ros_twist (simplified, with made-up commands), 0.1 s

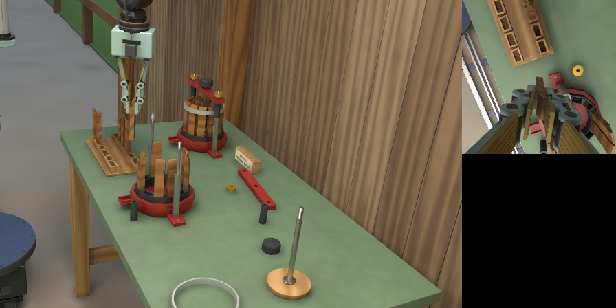R 726 227 263, 0 1 -100, 76 64 0, 13. Base. Camera 1955 -819 832, -57 72 -40, 76 65 9

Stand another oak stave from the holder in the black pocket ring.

twist: {linear: {x: 0.180, y: -0.082, z: 0.143}, angular: {x: 0.03, y: -0.02, z: -1.17}}
gripper: {position: 0.000}
cmd_vel: {linear: {x: 0.000, y: 0.000}, angular: {z: 0.00}}
